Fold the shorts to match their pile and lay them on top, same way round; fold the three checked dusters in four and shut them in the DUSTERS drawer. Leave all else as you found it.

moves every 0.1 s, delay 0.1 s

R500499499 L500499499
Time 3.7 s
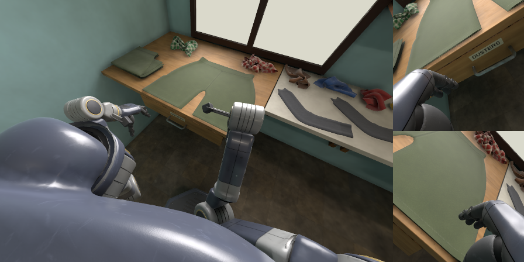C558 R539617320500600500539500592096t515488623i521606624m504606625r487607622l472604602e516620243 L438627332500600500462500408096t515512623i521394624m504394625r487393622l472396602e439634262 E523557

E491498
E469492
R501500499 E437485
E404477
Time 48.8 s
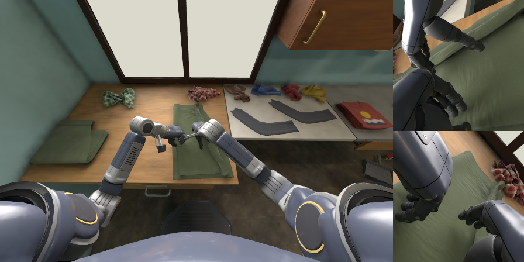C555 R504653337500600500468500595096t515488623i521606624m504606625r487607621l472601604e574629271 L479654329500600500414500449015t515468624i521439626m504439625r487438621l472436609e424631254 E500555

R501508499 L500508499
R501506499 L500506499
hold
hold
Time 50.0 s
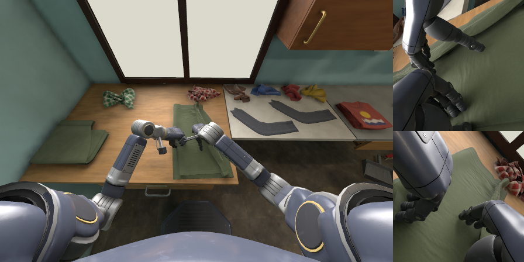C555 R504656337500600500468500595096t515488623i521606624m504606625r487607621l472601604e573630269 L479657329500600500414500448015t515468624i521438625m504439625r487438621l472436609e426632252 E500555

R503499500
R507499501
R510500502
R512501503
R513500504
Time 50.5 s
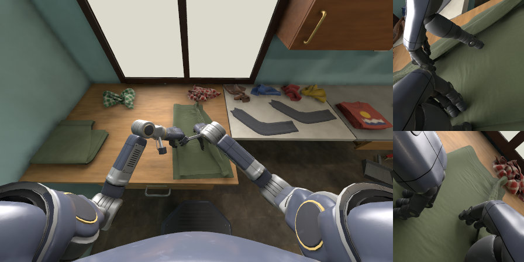C555 R506656338500600500468500595096t515488623i521606624m504606625r487607621l472601604e574630268 L479657329500600500414500448015t515468624i521438625m504439625r487438621l472436609e426632252 E500555

R514500504 Lm501499501
R514500503
R514500503
R514500504
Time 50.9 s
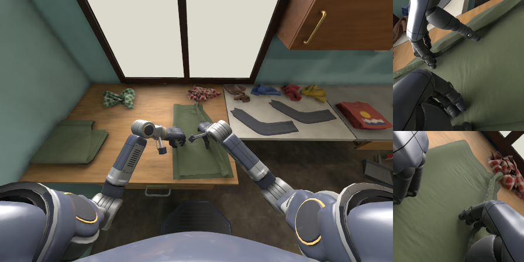C555 R512656340500600500468500595096t515488623i521606624m504606625r487607621l472601604e576631265 L479657329500600500414500448015t515468624i521438625m505439626r487438621l472436609e426632252 E500555

R514500504
R514500504e506499499 Lm499498500
R514499504e507499499
R513499504
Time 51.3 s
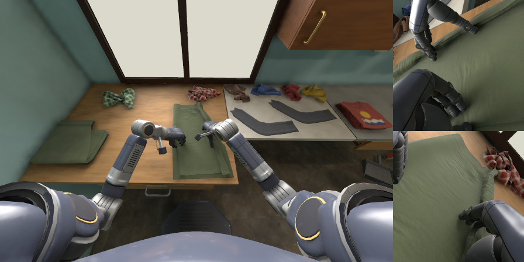C555 R518656342500600500468500595096t515488623i521606624m504606625r487607621l472601604e578631263 L479657330500600500414500448015t515468624i521438625m505439625r487438621l472436609e426632252 E500555

R513500504
R514500503
R514500503
R514500504
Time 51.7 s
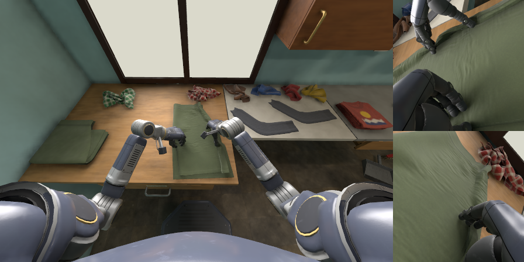C555 R524656344500600500468500595096t515488623i521606624m504606625r487607621l472601604e579631262 L479657329500600500414500448015t515468624i521438625m504438625r487438621l472436609e426632253 E500555

R514500504m500501500 Li500501500m500499501
R513500504
R513499504
R514499504
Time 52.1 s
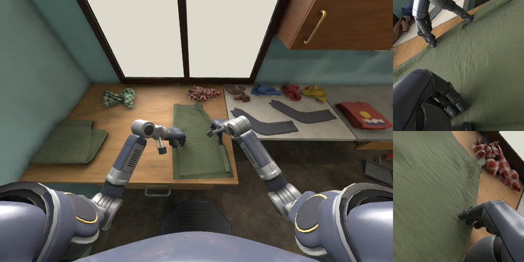C555 R530656346500600500468500595096t515488623i521606624m504606625r487607621l472601604e581630260 L479657329500600500414500448015t515468624i521439625m504438625r487438621l472436609e426632252 E500555

R514500503
R513500503 Lm500499500
R513498503500501500500
R513490501500502500500e508496503 Li500500499
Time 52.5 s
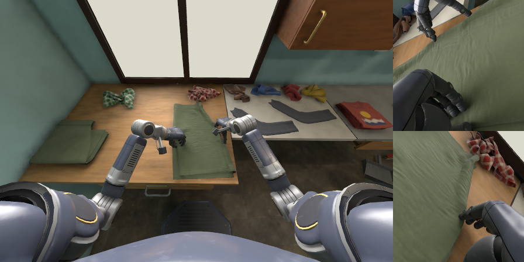C555 R536656348500600500468500595096t515488623i521606624m504607625r487607621l472601604e582630260 L479657329500600500414500448015t515468624i521439625m504438625r487438621l472436609e426632252 E500555

R512482499500502500500
R511477497500502500500 Lm500499501
R511476497500503500500
R509480497 Lt500497499i500499500m500500501r500504500l500504500
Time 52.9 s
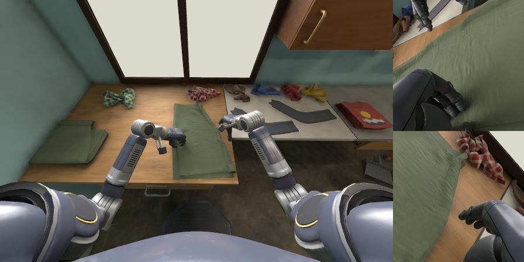C555 R542650348499600500470500595096t515488623i521606624m504607625r487607621l472601604e585628261 L479657329500600500414500448015t515468624i521439625m504438625r487438621l472436609e426632252 E500555

R506486498500501500500 Lt500493498i500502500m500501499
R503493499500501500500 Lt501491498m500502499r500504500
R501498499
R500499499 Li500502499
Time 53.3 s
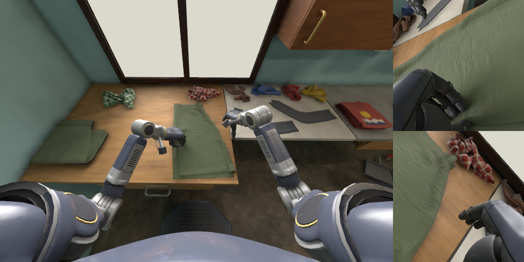C555 R545643348499600500473500596096t515488623i521606624m504607625r487607621l472601604e587627262 L479657329500600500414500449009t515463623i521439625m504439625r487441621l472440609e426632252 E500555

Lt500499500r500501500l501501500
Rt500504501i500496501m500495500r500495500l500496502 L500499499t500501500i500501500
R498500497t500512501i500488501m500487500r500487500l500489505 L500494501500497500500t500508501i500494501m500494501r500494501l499495501
R496500495i500488501r500487500l500489505 L501487503500493500500t499521502i500483502m500484502r500482501l499483502
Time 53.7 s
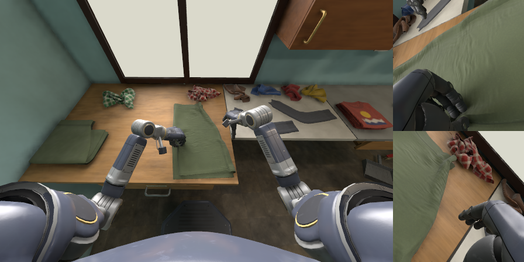C555 R545643348500600500473500596096t515490624i521603625m504604625r487604621l473598605e587627262 L479657329500600500415500448006t515461623i521440624m504440624r487443621l473441609e426632253 E500555

R494499494t500513500i500488500m500488500r500488500l500495502 L502480505500488500500t499528502i500476501m500476501r500478501l498477501
R493499493t500505500i500498500m500498500r500495500 L502477505500485500500t500524501i500481500r500478499l501480499
R493501493t500511501i500495500m500496500r500494500l500499500 L501485504500484500500m500489499l501487498
R493502495500500501500t500505500i500497500m500497500l500498500 L501495503500484500500
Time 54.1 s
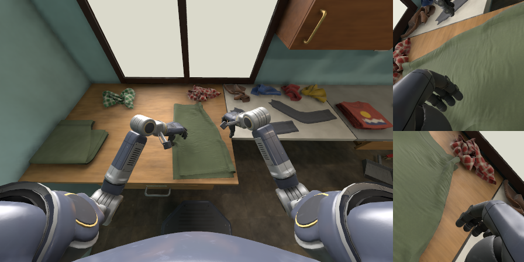C555 R542643345500600500473500596073t515503624i521591626m504592625r487590621l473590609e586628261 L480648332500600500426500433057t515489625i521417626m504417626r487418622l471417610e425631255 E500555

R492503496499500502500i500496500m500495500r500496500 L501499502500484500500l501497499
R493503496499500502500t500499500i500500499m500499500 L500500502501484500500i500499500m500499500
R493502496500500502500t501513499i500492500m500496500 L501500502501484500500
R493502496500500502500t499500500i500498500m500497500 L501500502500484500500
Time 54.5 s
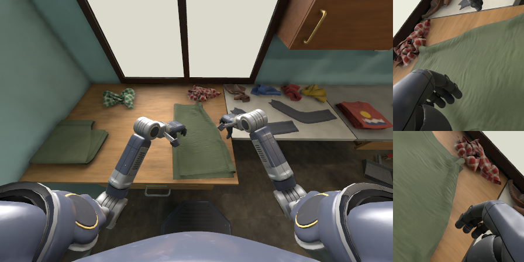C555 R539645344497600499473500596065t515508625i521587625m504588625r487586621l474584610e584629260 L480648333500600500445500416062t515492625i521415625m504415625r487414621l473412609e429633254 E500555

R493503496t500507499i500495500 L500500502500484501500e503500502
R493503497499500502500t500493500i500502500l499504499 L500499502500484501500
R493502497i500502500 L501499502500484500500
R494502496500500502500l499504499 L501500502500484500500
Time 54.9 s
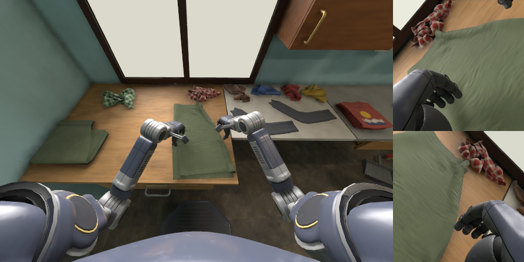C555 R536646342494600498473500596057t515512624i521584625m504586625r487586621l473586610e583630259 L480648335500600500468500405063t515492625i521414625m504414625r487414621l473412609e432634254 E500555

R493502496t500498500l499504499 L500500502500484500500
R493502496500500501500 L501499502501484500500
R493502496499500502500 L501500502500484500500
R494503496 L500500502500485500500
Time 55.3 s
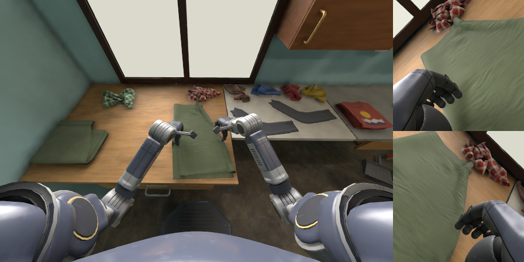C555 R533647341492600498473500596062t515508624i521585625m504586625r487586621l472590609e581631258 L481648336500600500493500400063t515492625i521414625m504414625r487414621l473412609e434634256 E500555

R495502497500500501500e501500499 L500499502500488500500
R496501497500500501500 L500499501500491500500
R498500498500500501500 L500500500500495500500
L500500499
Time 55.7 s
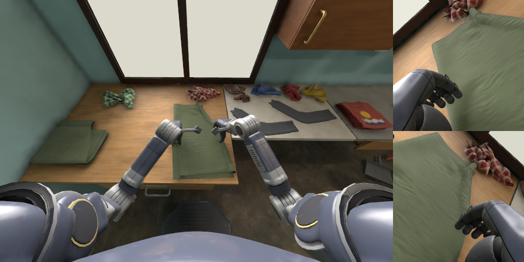C555 R531648340490599497473500596062t515508624i521585625m504586625r487586621l472590609e581631257 L480648337500600500510500400063t515492625i521414625m504414625r487414621l473412609e435633259 E500555

hold
hold
R500503499 L500503499
R500507499 L500507499
R500511499 L500511499
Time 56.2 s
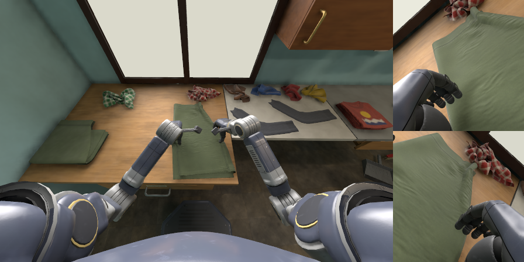C555 R531649340490599497473500596062t515508624i521585625m504586625r487586621l472590609e580632256 L481649337500600500510500401063t515492625i521414625m504414625r487414621l473412609e435633259 E500555

R500514499 L500514499
R500513499 L500513499
R500510500 L499510499
R499508499 L499508499
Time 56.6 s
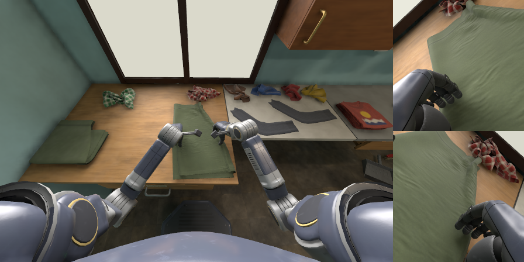C555 R531654340490599497473500596062t515508624i521585625m504585625r487586621l472590609e578633253 L481654337500600500510500400063t515492625i521414625m504414625r487414621l473412609e437635255 E500555

R500506499 L500506499e498500498
R500504499 L500505499
R500503499 L500504499
hold
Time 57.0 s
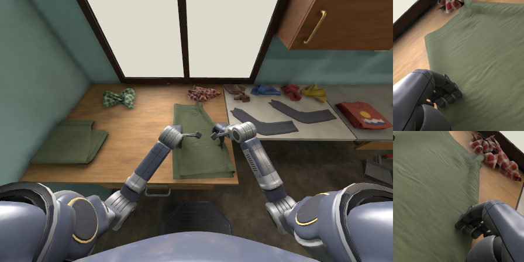C555 R530657340490599498473499596062t515508624i521585625m504585625r487586621l472590609e577634252 L481657337500600500510500400063t515492625i521414625m504415625r487414621l473412609e437635254 E500555

R500503500m499500501
hold
Rt499500500 Lr500500501
Rt500505500i500496500m499496501r500496500l500496500 Lt500496499i500504500m500504500r500504501l500505500
Rt500506500i500495500m500495500r500495500 Lt500496500i500505500m500505500r500505500
Ri500495500r500495500l500496500 Lt500495500i500505500l500505500
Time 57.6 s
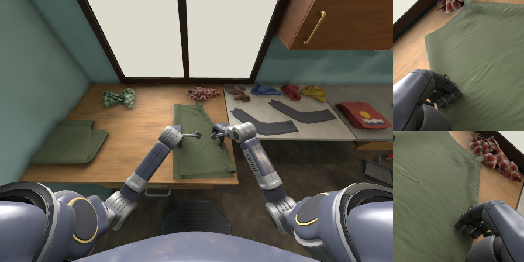C555 R530657341490599498473499596062t515508624i521585625m504585625r487585621l472589609e577634252 L481657337500600501510501401062t515492624i521415625m504415625r488414622l473413609e437635254 E500555

Rt500505500i500495500m500495500r500495500l500495500 Lt500494500i500505500m500505500r500505500l500505500
Rt500505500i500495500m500495500r500495500l500494500 Lt500495500i500505500m500505500r500505500l500505500
Ri500495500r500495500 Lt500495500i500505500r500505500l500505500
Rt500505500i500495500m500495500r500495500l500495500 Lt500495500i500505500m500505500r500505500l500505500
